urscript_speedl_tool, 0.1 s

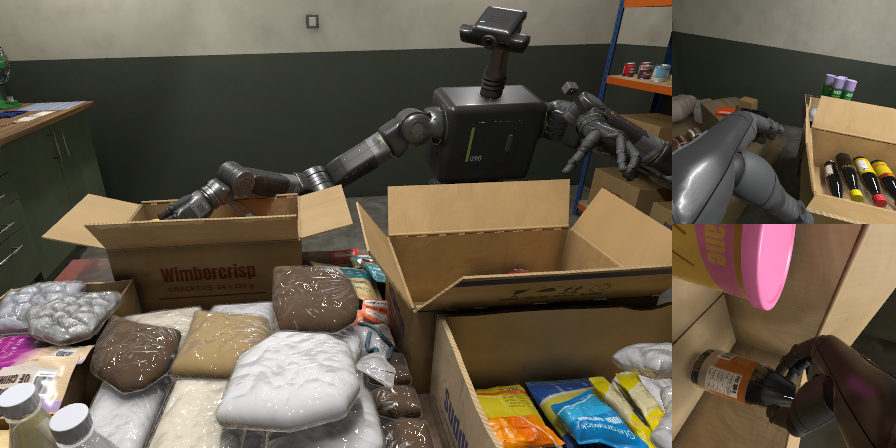R -411 446 894, -88 48 -2, 1 -3 -100, 33, tips 15 22 124, 24 72 125, 6 68 125, -10 43 56, -22 42 51. L 543 298 891, -54 63 -56, -53 27 80, 96, tips 15 12 123, 21 -106 124, 4 -106 125, -13 -107 122, -28 -104 102. Camera 577, -1 42 91, 100 2 0

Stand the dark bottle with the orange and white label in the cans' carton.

speedl(in_tool([0.004, 0.007, -0.001, 0.00, 0.00, 0.00]), a=5) # right
rq_move(206) # right
set_thumb([0.000, 0.000, 0.000]) # right
set_index([0.000, 0.000, 0.000]) # right
set_middle([0.000, 0.000, 0.000]) # right
set_ring([0.000, 0.000, 0.000]) # right
set_little([0.000, 0.000, 0.000]) # right
speedl(in_tool([-0.003, -0.008, 0.007, 0.00, 0.00, 0.00]), a=5) # left
rq_move(0) # left
set_thumb([0.000, 0.000, 0.000]) # left
set_index([0.000, 0.000, 0.000]) # left
set_middle([0.000, 0.000, 0.000]) # left
set_ring([0.000, 0.000, 0.000]) # left
set_little([0.000, 0.000, 0.000]) # left
